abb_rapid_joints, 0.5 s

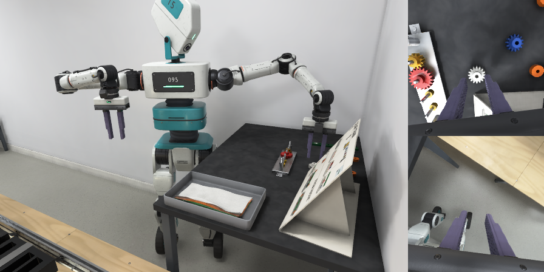R joints 94 51 -80 120 99 -100 67, 382 -204 183, 0 -1 -100, 4 -100 1, 40. L joints 33 107 -60 88 -73 66 -40, 274 647 61, 0 -1 -100, 36 93 0, 38. Torso joints 393. Base. Camera 1315 287 538, -93 -12 -35, -11 99 -3
T_ROB_R: MoveAbsJ [94.2,51.3,-80.2,119.6,98.5,-100.3,66.9], vmax, fine, tool0;
T_ROB_R: g_MoveTo 39.5;
T_ROB_L: MoveAbsJ [33.0,107.3,-59.7,87.9,-72.8,65.9,-39.8], vmax, fine, tool0;
T_ROB_L: g_MoveTo 38.0;
Set_torso [392.9];
Set_base [0.0,0.0,0.0];

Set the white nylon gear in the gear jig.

T_ROB_R: MoveAbsJ [94.2,51.3,-80.2,119.5,98.5,-100.3,67.0], vmax, fine, tool0;
T_ROB_L: MoveAbsJ [32.6,106.6,-60.5,87.5,-73.2,64.5,-39.8], vmax, fine, tool0;
